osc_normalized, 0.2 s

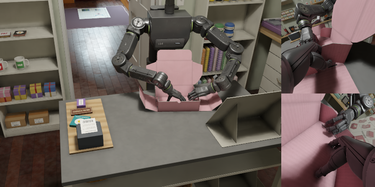R 507 -34 14, 1 2 -100, 10 99 2, 81, tips 13 -11 103, 18 89 104, 3 89 105, -10 90 102, -23 88 86. L 460 97 29, -43 -20 -88, -5 98 -19, 12, tips 13 -39 101, 19 -50 104, 3 -79 105, -11 -79 102, -24 -83 89. Base. Camera 1923 -443 975, -85 12 -52, 13 99 1

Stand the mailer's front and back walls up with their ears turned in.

[0.000, 0.000, 0.000, 0.000, 0.000, 0.000, -1.00, 0.000, 0.000, 0.000, 0.000, 0.000, 0.000, 0.000, 0.000, 0.000, 0.000, 0.000, 0.000, 0.000, 0.000, 0.000, 0.006, 0.006, -0.015, 0.003, -0.041, -0.006, 0.99, 0.000, 0.000, 0.000, 0.000, 0.000, 0.000, 0.000, 0.000, 0.000, 0.000, 0.000, 0.000, 0.000, 0.000, 0.000, 0.000, 0.000, 0.000]
